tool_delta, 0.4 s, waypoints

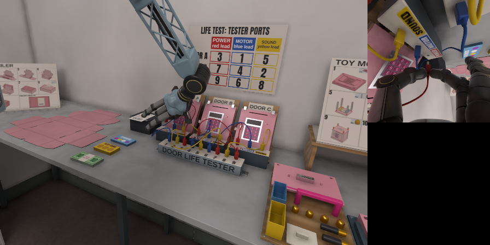R -63 297 872, -41 72 56, -83 -5 -55, 4, tips 0 -16 158, 30 95 176, 0 12 160, -30 94 177. Base. Camera 402, 2 34 94, 100 -5 0

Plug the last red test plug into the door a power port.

R507500507500500500496t500511494i500497501m500483490r500498501 B500500500
